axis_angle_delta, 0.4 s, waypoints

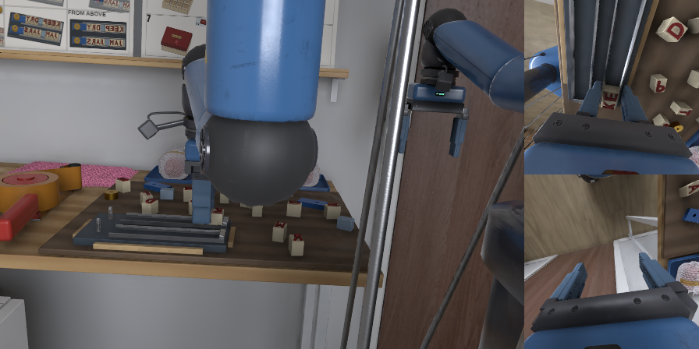R 571 -93 137, 0 0 -100, 0 100 0, 94. L 370 313 45, 1 1 -100, 100 6 1, 38. Base. Camera -300 190 288, 97 4 -25, 6 -100 6

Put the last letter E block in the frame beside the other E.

right position: 0.0 0.0 0.0
left position: 0.0 0.1 1.6; rotation: -0.33 -0.93 0.13 0.1; gripper: 4.1
base: 0.0 0.0 0.0
